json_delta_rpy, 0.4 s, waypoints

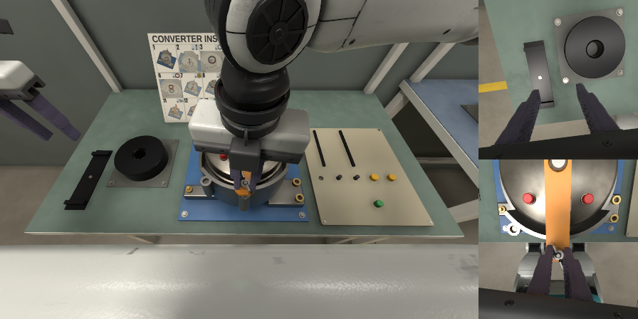R 283 -12 218, 0 0 -100, -16 -99 0, 17. L 425 437 192, 0 0 -100, -1 -100 0, 60. Base. Head 0 57. Camera 140 0 520, 54 0 -84, 0 -100 0

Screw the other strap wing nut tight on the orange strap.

{"right": {"position": {"x": -0.1, "y": 0.0, "z": 2.0}, "rotation": {"roll": 0.0, "pitch": 0.0, "yaw": -3.5}, "grip": 0.07}, "left": {"position": {"x": -0.1, "y": 0.0, "z": 0.0}}, "base": {"forward": 0.0, "left": -0.1, "turn_left": 0.0}, "head": {"pan": 0.1, "tilt": 0.0}}
